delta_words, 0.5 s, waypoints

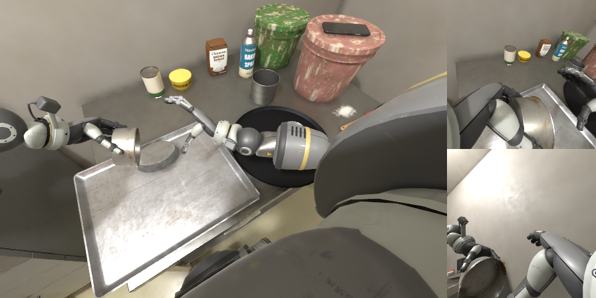R -133 369 312, -95 21 -23, -31 -57 76, 81, tips 13 -29 91, 18 108 92, 3 108 93, -11 109 90, -25 104 72. L -246 369 272, 75 66 -4, 25 -34 -90, 81, tips 12 11 103, 18 -84 106, 3 -87 105, -11 -87 102, -23 -80 90. Camera 563, 0 83 55, 100 0 0

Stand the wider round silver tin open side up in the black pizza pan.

R left 64 up 16 near 19 tipaway 1 ccw 5 tipleft 12 close 1t500500500i500500500m500499501r500500500l500499500 L left 11 up 17 away 7 tipnear 3 ccw 7 tipright 12 close 12t498488502i499506502m500509500r501507502l500499500
